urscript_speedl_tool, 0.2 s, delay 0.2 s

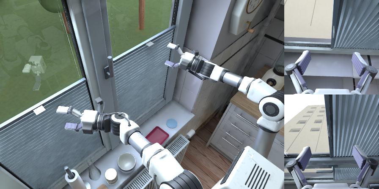R 137 646 820, -86 -1 51, 0 100 1, 96. L -283 643 428, -100 0 10, 0 100 1, 96. Camera 2169, 2 76 65, 100 -2 0

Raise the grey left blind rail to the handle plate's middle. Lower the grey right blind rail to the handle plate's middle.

speedl(in_tool([0.000, 0.000, 0.000, 0.00, 0.00, 0.00]), a=5) # right
rq_move(0) # right
speedl(in_tool([0.000, 0.000, 0.000, 0.00, 0.00, 0.00]), a=5) # left
rq_move(0) # left
